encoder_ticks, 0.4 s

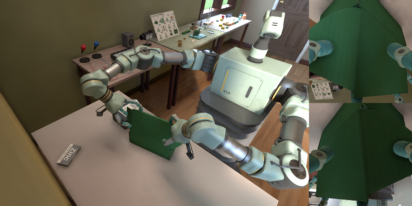R joints 102 33 -118 45 -95 141 -72, 524 -291 190, -50 37 -79, -80 -54 26, 90, tips 0 -48 147, 51 27 147, -44 29 147. L joints 79 15 -66 90 -107 96 48, 463 -90 190, -23 -58 -78, 96 -2 -27, 84, tips 0 48 147, 45 -23 146, -41 -31 146. Torso joints 323. Base. Camera 883 186 763, -56 -53 -64, -71 71 4
3212,2420,707,2561,969,3652,1227,90,0,-48,147,51,27,147,-44,29,147,2942,2219,1294,3071,836,3139,2589,84,0,48,147,45,-23,146,-41,-31,146,323,0,0,2048

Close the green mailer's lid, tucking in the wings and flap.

3204,2522,827,2810,1000,3485,1515,85,0,-49,146,45,30,147,-44,21,147,2952,2163,1265,3087,780,3121,2692,68,0,48,147,40,-27,146,-41,-20,147,323,0,0,2048
